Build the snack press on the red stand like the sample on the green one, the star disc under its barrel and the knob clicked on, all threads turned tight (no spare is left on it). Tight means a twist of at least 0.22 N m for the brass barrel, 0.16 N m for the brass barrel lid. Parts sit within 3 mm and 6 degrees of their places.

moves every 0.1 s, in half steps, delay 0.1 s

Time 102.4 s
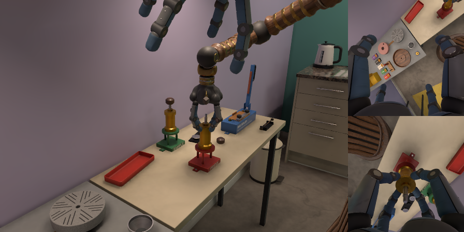C521 R533611509500600500441500581049t500466678i534497677m504534678r465503678e604524583 L508511383464590524554499584195t500610679i610500679m500390679r390500679e521451468

R504498501500542500500m486472485r528487485e509518495
R504498501500534500500i474512486m484473485r528490485
R503496500500524500500
R503498500500500500500i474514486r527488485
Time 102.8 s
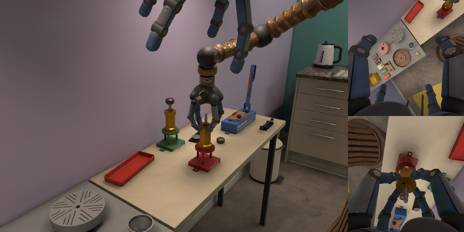C521 R533611509500600500461500592048t500466678i534496677m505534678r466501677e606528582 L508511383464590524554499584195t500610679i610500679m500390679r390500679e521451468

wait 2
Rt501518491i474514486m485473485r526488486
hold
Rt501516492i475509487m490474486r525494487
R503498500500506500500t500508497i489504496m496488496r511496496
Rt500499500i500499500m501500500r500499500
R503498500500504500500i501500500m500501500r499500500
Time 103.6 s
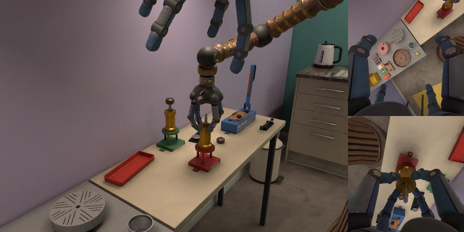C521 R533611509500600500456500590050t500465678i534497678m503534678r465500678e606528582 L508511383464590524554499584195t500610679i610500679m500390679r390500679e521451468

Rt500499500i501501500m499501500r499499500
R503484500t500499500i501501500m499502500r498499500
R503460500500504500500t500496500i503501500m499503500r496499500
R503432502501504506500t500494500i506502500m498506500r495500500e501474518
